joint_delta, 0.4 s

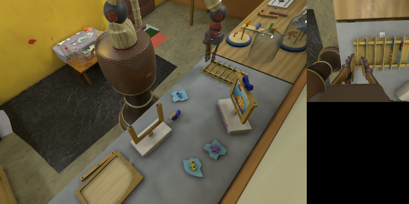R joints -33 19 37 94 -1 29 -55, 489 289 872, 0 0 -100, 100 -3 0, 18. Torso joints 262. Base. Camera 853 -519 1577, -48 38 -79, 74 66 -13

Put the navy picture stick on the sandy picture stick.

R499522508489500482502500 B500500500
